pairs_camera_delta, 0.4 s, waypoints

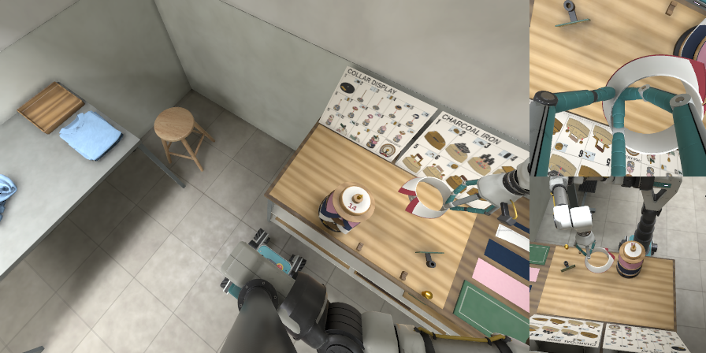R 591 91 716, 1 36 93, -74 -63 25, 1, tips 0 -10 199, 5 3 199, -3 3 200. Base. Camera 1037, -1 -36 -93

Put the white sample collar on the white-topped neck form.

position x=-102 y=-38 z=-37 rotation rx=-0.4 ry=-9.2 rz=-23.6 grip=+9 thumb thumb_x=+0 thumb_y=+14 thumb_z=-5 index index_x=-16 index_y=-10 index_z=-7 middle middle_x=+18 middle_y=-12 middle_z=-8 | base forward=+0 left=+0 turn_left=+0.0
